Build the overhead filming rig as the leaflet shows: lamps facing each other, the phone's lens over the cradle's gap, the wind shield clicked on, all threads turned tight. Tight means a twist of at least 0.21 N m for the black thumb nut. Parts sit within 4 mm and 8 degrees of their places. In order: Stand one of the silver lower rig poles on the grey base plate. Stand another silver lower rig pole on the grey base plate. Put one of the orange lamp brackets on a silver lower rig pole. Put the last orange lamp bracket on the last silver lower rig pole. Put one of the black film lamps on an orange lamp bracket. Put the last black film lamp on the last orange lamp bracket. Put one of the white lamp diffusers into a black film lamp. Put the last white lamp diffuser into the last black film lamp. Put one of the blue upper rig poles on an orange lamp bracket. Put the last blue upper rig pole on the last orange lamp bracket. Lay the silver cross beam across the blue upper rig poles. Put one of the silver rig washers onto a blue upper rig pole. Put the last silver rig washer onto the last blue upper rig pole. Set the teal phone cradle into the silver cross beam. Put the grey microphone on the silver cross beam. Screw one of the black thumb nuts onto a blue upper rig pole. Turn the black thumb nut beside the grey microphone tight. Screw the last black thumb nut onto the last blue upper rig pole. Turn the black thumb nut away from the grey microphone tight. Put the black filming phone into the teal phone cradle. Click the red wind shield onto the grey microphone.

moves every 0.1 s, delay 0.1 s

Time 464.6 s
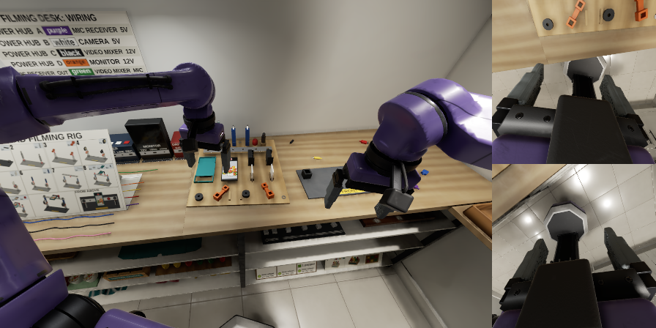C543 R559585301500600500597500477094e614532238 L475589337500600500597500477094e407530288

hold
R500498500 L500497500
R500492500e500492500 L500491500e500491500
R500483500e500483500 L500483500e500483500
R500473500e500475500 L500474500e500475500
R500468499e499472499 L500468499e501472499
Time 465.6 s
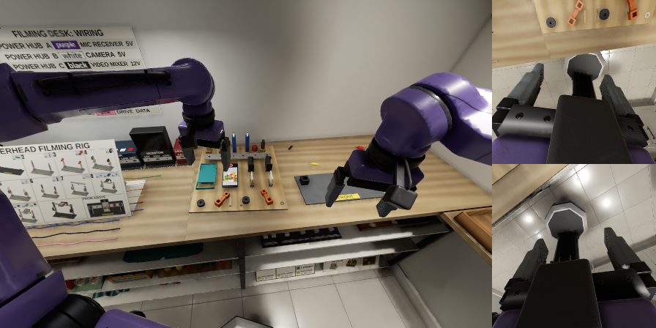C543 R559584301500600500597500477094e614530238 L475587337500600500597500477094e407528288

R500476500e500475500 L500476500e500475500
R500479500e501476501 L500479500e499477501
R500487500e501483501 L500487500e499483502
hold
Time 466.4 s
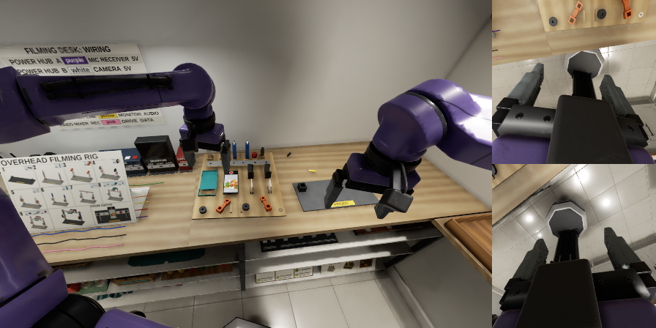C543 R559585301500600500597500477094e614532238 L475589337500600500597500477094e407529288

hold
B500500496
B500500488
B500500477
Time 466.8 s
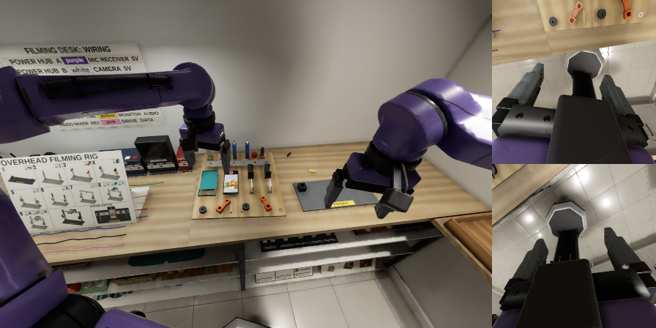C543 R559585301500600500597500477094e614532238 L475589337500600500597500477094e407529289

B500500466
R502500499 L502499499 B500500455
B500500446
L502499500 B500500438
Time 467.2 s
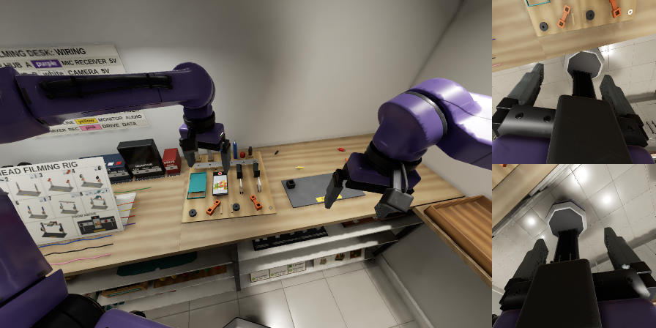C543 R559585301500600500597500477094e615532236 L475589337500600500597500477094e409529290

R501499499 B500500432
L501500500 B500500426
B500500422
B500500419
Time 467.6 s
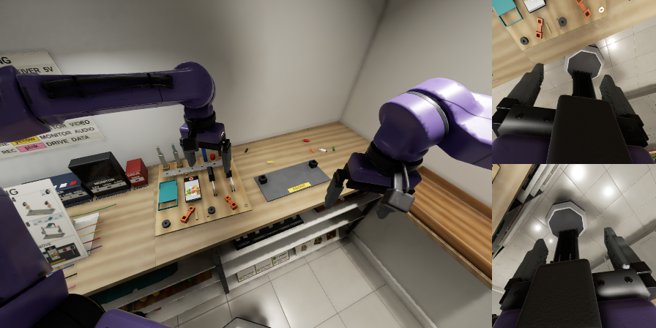C543 R559585301500600500597500477094e615532235 L475589338500600500597500477094e410529291

B500500419
R500500499 B500500419
B500500421
B500500425
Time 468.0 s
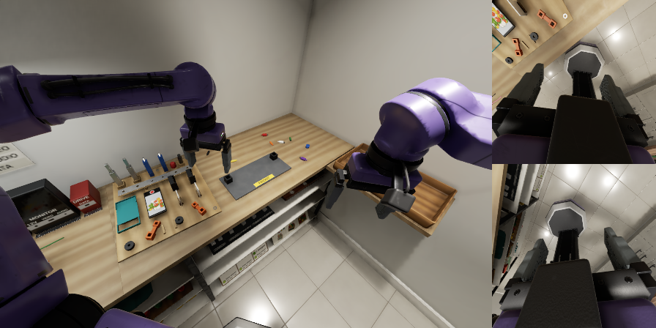C543 R559585301500600500597500477094e615532235 L475589338500600500597500477094e409529291

B500500431
B500500438
B500500445
B500500454
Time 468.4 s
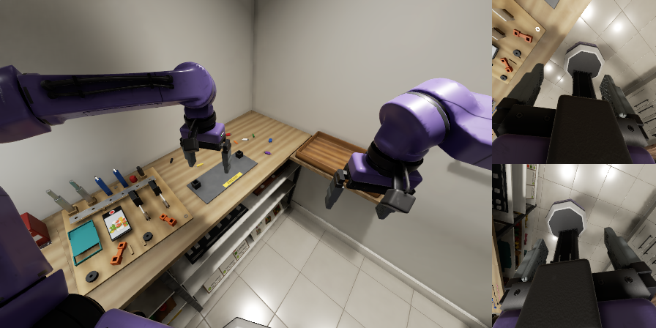C543 R559585301500600500597500477094e615532236 L475589338500600500597500477094e408529290

B500500464
B500500475
R498500501 L498500500 B500500486
L497500500 B502500496
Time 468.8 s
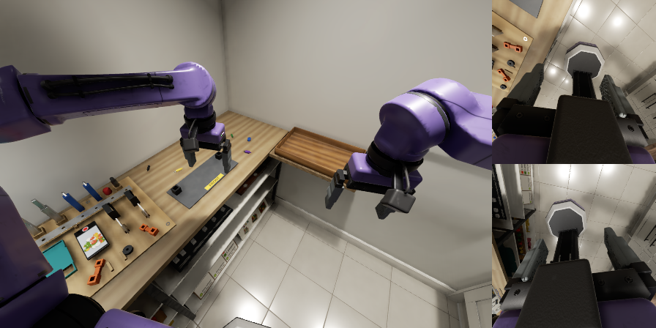C543 R559585301500600500597500477094e614532238 L475589338500600500597500477094e407529289

B508500500
B519500501
B530500500
B540500500
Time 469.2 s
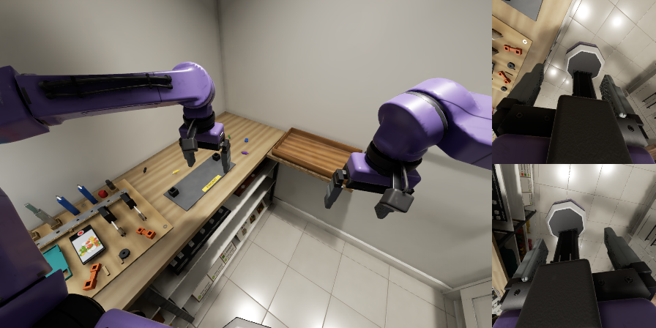C543 R559585302500600501597500477094e615532242 L475589338500600501597500477094e408530292

B548500500
B555500500
B561500500
B566500500
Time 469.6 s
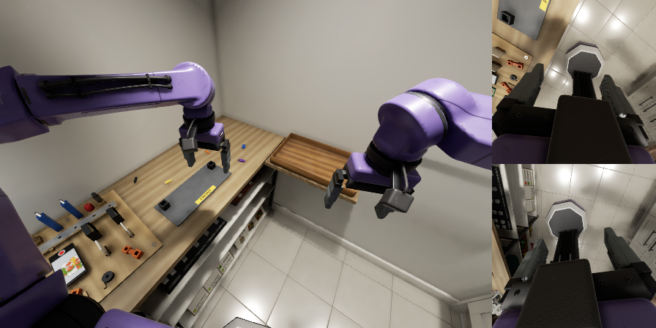C543 R559585301500600500597500477094e615532242 L475589338500600500597500477094e407529292

R500500501 B569500500
B570500500
B569500500
B567500500
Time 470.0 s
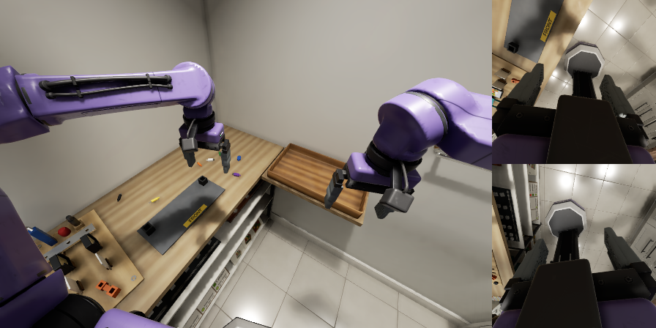C543 R559585301500600500597500477094e615532242 L475589337500600500597500477094e407529291

B562500500
B557500500
B549500500
B541500500
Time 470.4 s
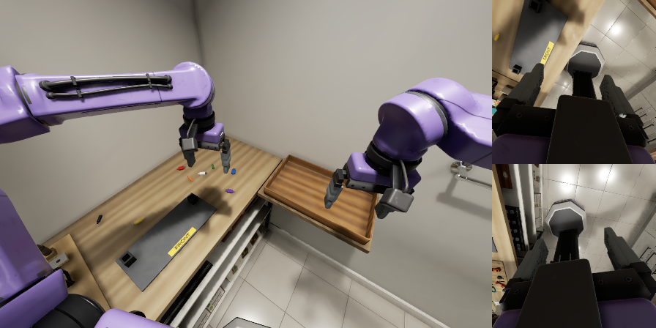C543 R559585301500600500597500477094e615532240 L475589337500600500597500477094e407529290

B531500500
B522500500
B511500500
B503500504
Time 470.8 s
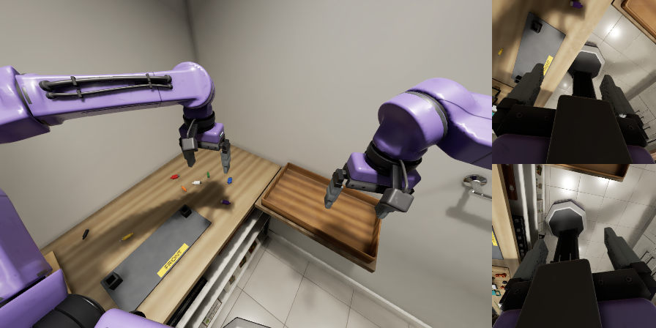C544 R558585301500600500597500477094e614532238 L475589337500600500597500477094e407529287

B499500513
B499500527
B500500539
R498500503 L498501502 B500500550
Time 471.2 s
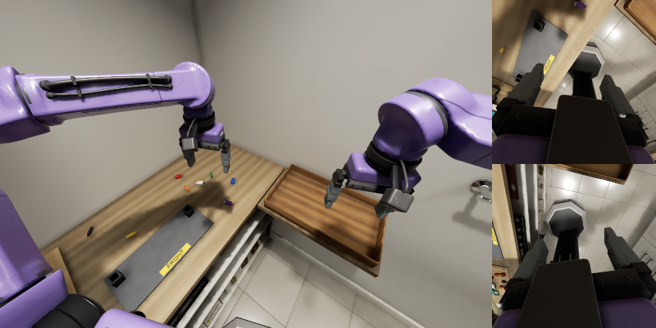C543 R558585302500600500597500477094e613532241 L474589338500600500597500477094e405529287

B500500560
L498500499 B500500568
B500500573
B500500577
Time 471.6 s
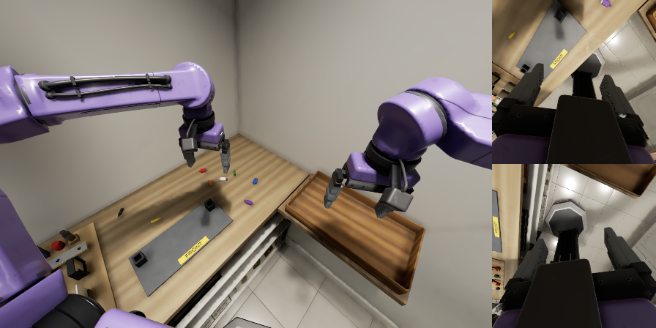C543 R558585301500600500597500477094e613532242 L474589337500600500597500477094e404529285

R499500500 B500500579
B500500579
B500500577
B500500573
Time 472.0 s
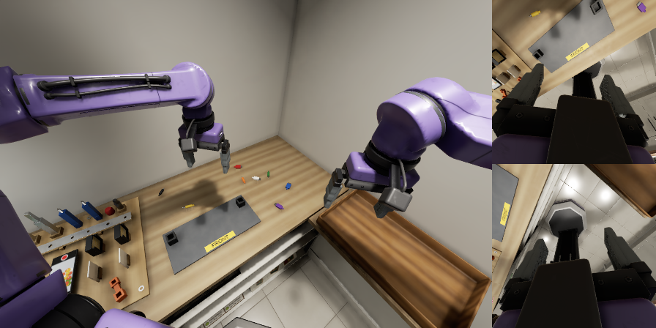C543 R558585302500600500597500477094e613532242 L474589337500600500597500477094e404529285

B500500566
B500500557
R501500499 B500500547
R502500499 B500500536
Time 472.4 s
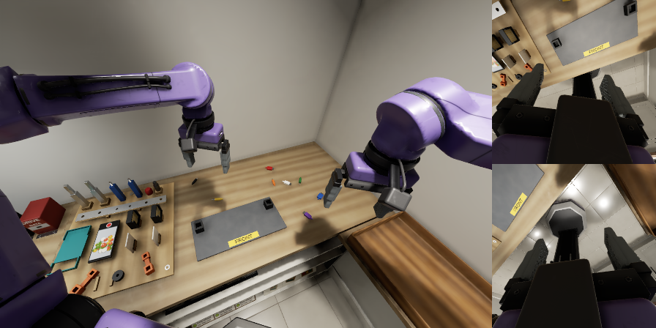C543 R558585302500600500597500477094e614532241 L474589337500600500597500477094e406530286

L502500500 B500500523
R502500499 B500500511
L502499500
R502500499 L502499500
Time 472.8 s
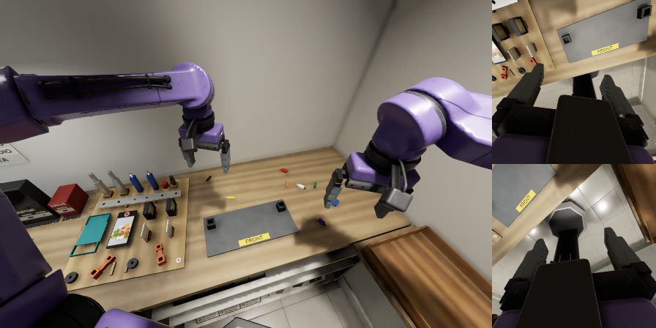C543 R558585301500600500597500477094e614532239 L475589337500600500597500477094e407529288

hold
hold
hold
L479507507501498500500
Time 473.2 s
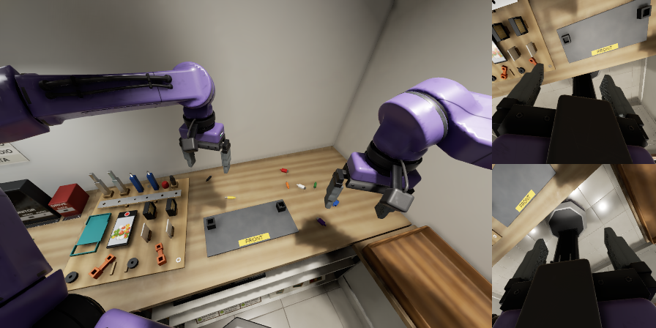C543 R559585301500600500597500477094e614532238 L475589337500600500597500477094e407529288

L459514514502496500500
L443519519502494500500e463525490
L438521520502494500500e462529490
L438521521503494500500e464531489
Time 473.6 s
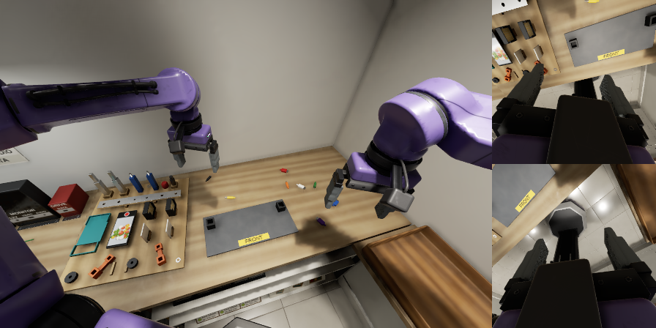C543 R559585301500600500597500477094e614532238 L461593342500600502598500482094e396536285

L439521520503494500460e468531488
L440520520503494501460e471531488
L440520520503493501460e474532488
L439520521503493501486e477531488
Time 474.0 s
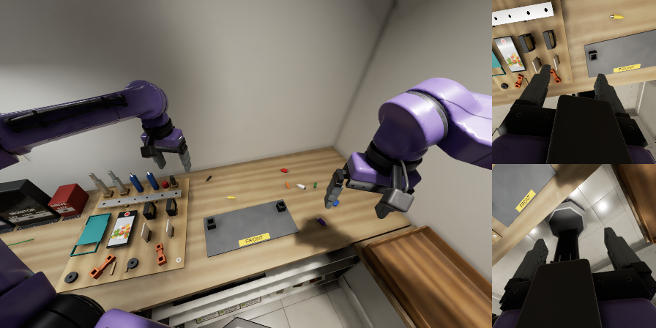C543 R559585301500600500597500477094e614532238 L440601349501600505599500489052e385548281

L438521520503493501500e480531489
L438521521503494501500e483533491
L439521521503494501500e486532493
L439521520502494501500e489530494
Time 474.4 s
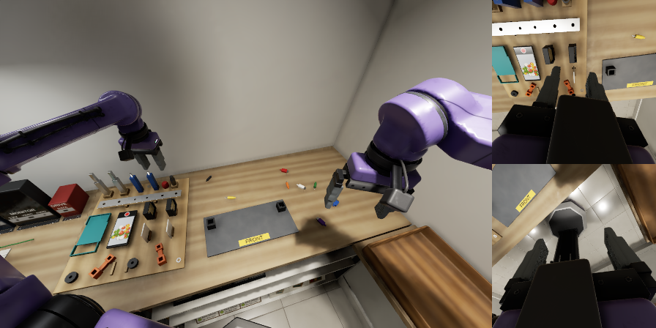C543 R559585301500600500597500477094e614532238 L419608357500600509600500497044e379559277

L439520520503493501500
L438520520503493501500
L438520521503493501500
L438520521503494501500
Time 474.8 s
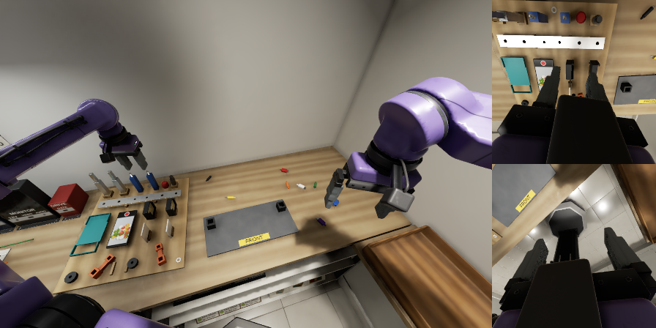C543 R559585301500600500597500477094e614532238 L397615364499599511600500505044e377565276

L439520521503494501500
L439520521503494501500
L439520521503494501500
L441520520504494501500
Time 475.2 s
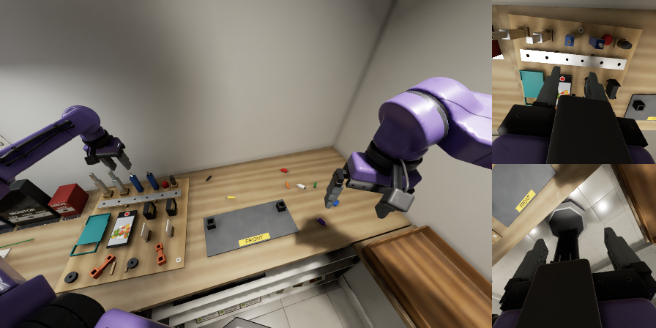C543 R559585301500600500597500477094e614532238 L376622371498599514599500512044e379564280

L447519518504494501500
L464513513
hold
hold
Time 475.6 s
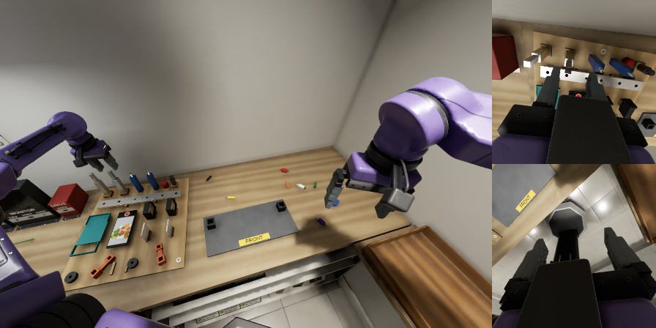C543 R559585301500600500597500477094e614532238 L360629376497599516598500518044e383564287

L500499501
hold
L500502500
L499514500
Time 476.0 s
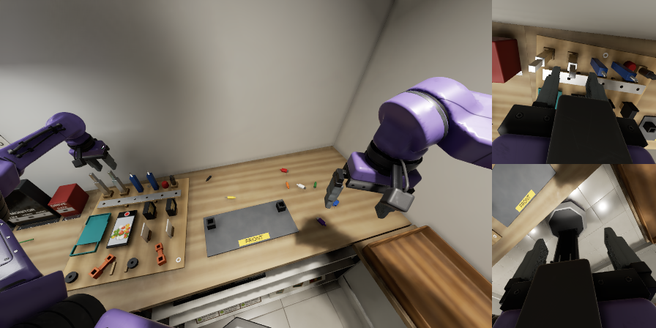C543 R559585301500600500597500477094e614532239 L359629377497598517598500518044e383565287

L499527499
L499536499
L500538499
L500538500
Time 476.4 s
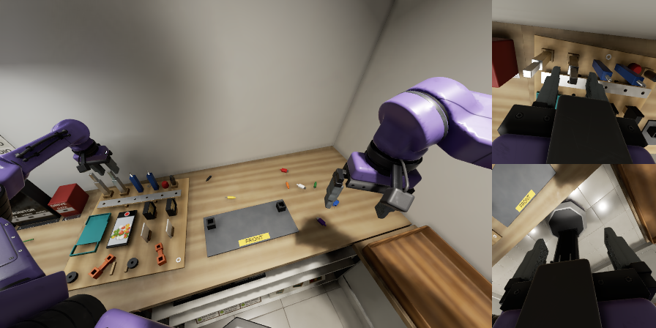C543 R559585301500600500597500477094e614532238 L359638377496598517598500518044e383567288

L500536500
L500525500
hold
hold
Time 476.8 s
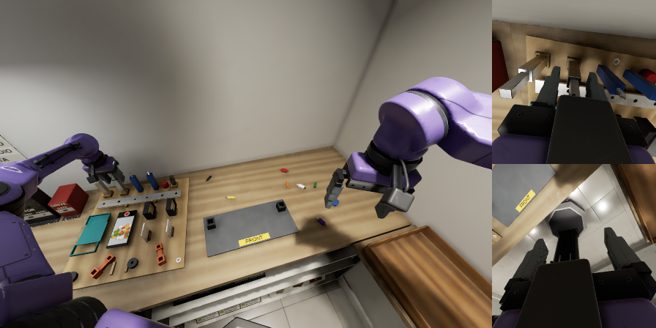C543 R559585301500600500597500477094e614532238 L359649376497599517598500518044e385570291

hold
L500499499500500500460
L500500500500500500460
L500500500500500500460
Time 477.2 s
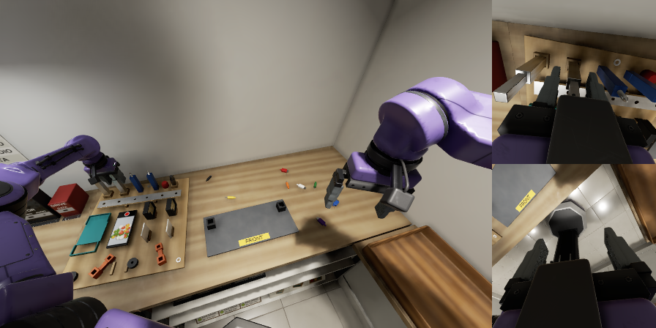C543 R559585301500600500597500477094e614532238 L359649376497598517598500518026e385570291

L500500500500500500481
hold
hold
R521500497500506500500 L500488500
R542500494500513500500 L502474500
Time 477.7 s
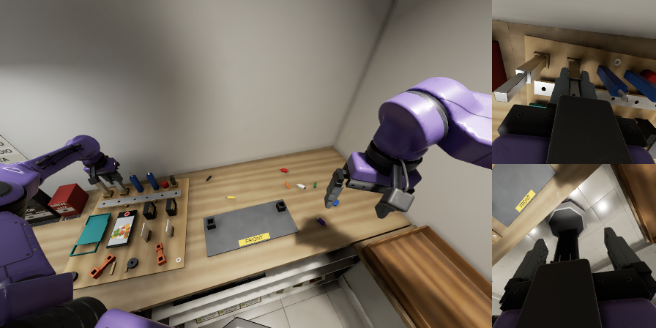C543 R560585301500600500597500475094e615532237 L359649376497599517598500518020e385570290

R559500491500518500500 L508459499
R564500489500519500500 L516450497e490489483
R565500489500519500500e523527471 L524443496e490488482
R560500491500518500500e520528475 L528441496
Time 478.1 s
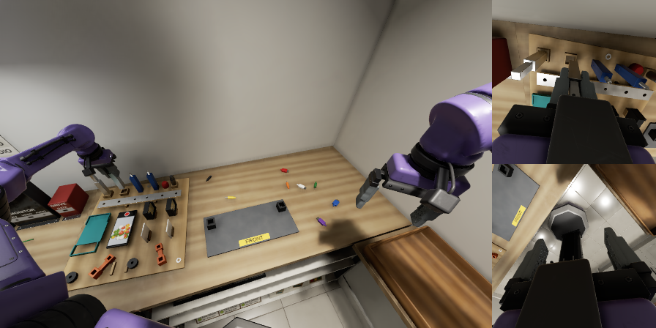C543 R581585298499600500589501455094e623540226 L363634376496598517598500518020e381566285

R541500494500513499500 L533443497
R521500497 L539450496500499499500
L548467494
L556485492
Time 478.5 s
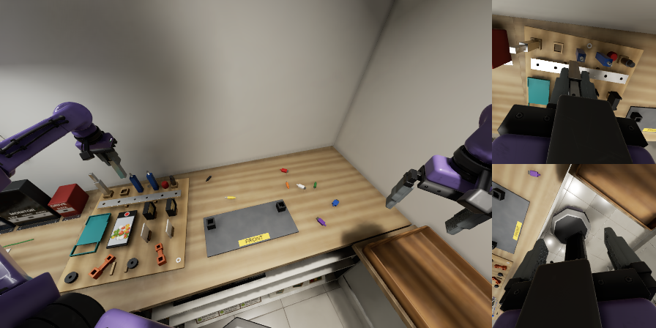C543 R591585297500600500583501445094e626545222 L376617374497598517598500519020e380562281

L563499492500499500500
L566504492
L567507492e506492507
L567508491e508490509
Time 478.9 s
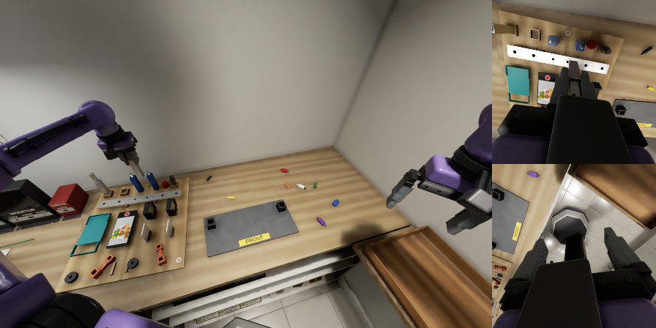C543 R591585297500600500583500445094e627545222 L398618372496598517598501520020e381559281

L566508491500499499500e512487513
L565508491e515483514
L565508491e519482517
L566508492e523481520
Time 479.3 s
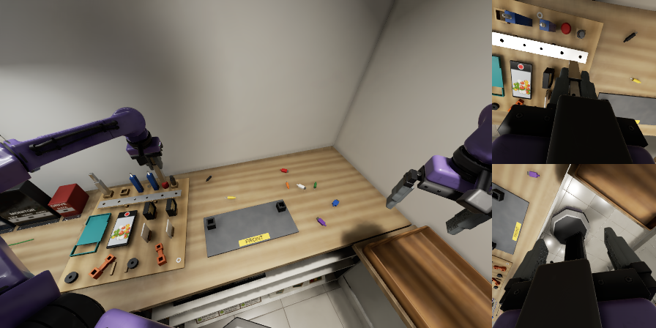C543 R591585297500600500583500445094e627545222 L421621369496598517598500521020e386554285

L567508491500499500500e527481522
L567508491e531481524
L566508491e534483524
L566508492500499499500e537484524
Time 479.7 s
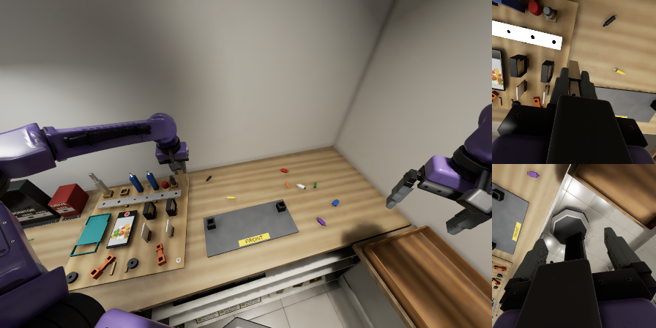C543 R591585297500600500584500445094e626545222 L444624366495598517598501522020e396547293

L566508491e541486524
L566508491e543488523
L566508491e546491522
L566508491e548494521
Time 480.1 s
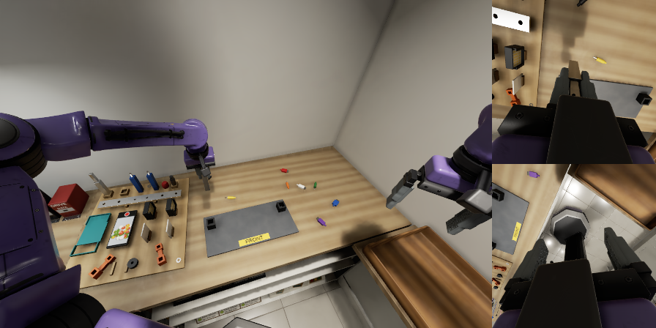C543 R591585297500600500583500445094e626545222 L466627363496598517597501523020e411542302

L566508491500499499500e550496519
L566508491e552499517
L566509492e553502515
L566509491e554505513
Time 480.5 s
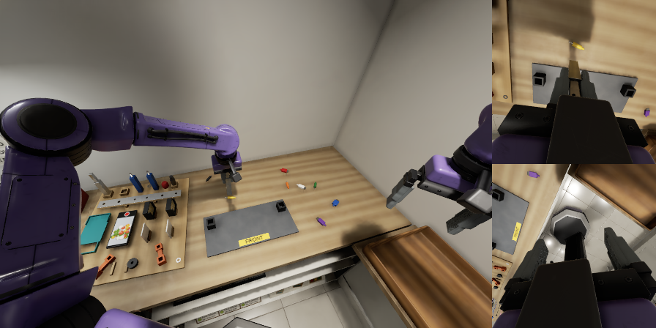C543 R591585297500600500584500445094e626545222 L489631361496599516597500524020e429542308

L567508491501499500500e555508510
L566508491
L566508491
L566508491500499499500
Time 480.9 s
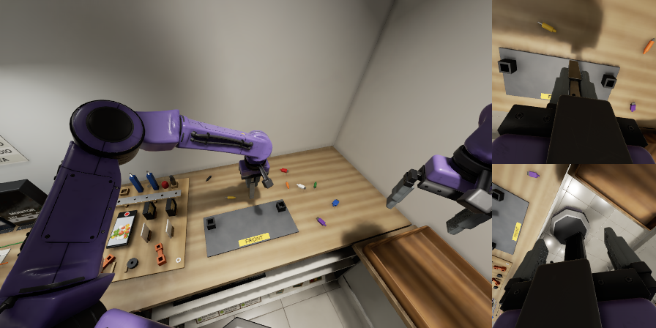C543 R591585297500600500584500445094e626545222 L511634358495598517597501525020e448545311

L566508491e554521499
L562508492e551524497
L551510493e542524496
L537511495
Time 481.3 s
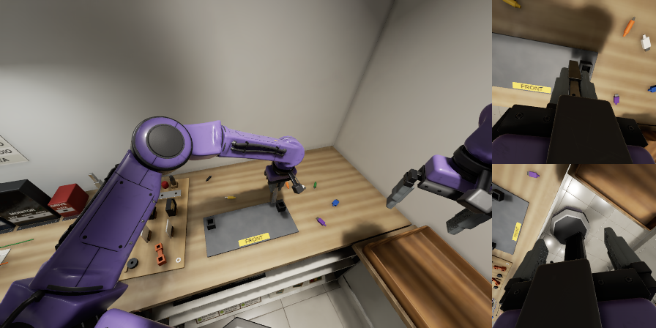C543 R591585297500600500583500445094e626545222 L533638355495598516597501526020e466553310

L521508497
hold
hold
hold
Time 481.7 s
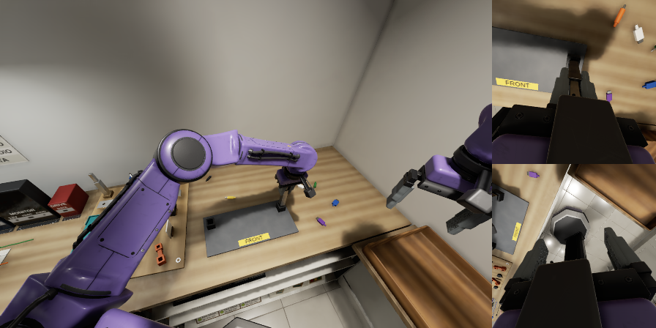C543 R591585297500600500584500445094e626545222 L538640355495598517597500526020e471556309

hold
L500501499
L500502499
L500504499
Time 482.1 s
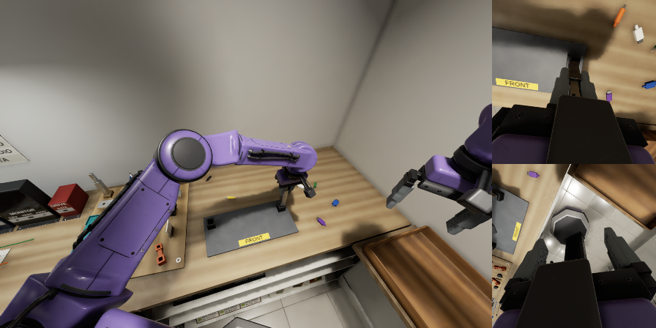C543 R591585297500600500584500445094e626545222 L538641355495598517597500526020e471556309

L500504500
L500504500
L500503500
L500504499
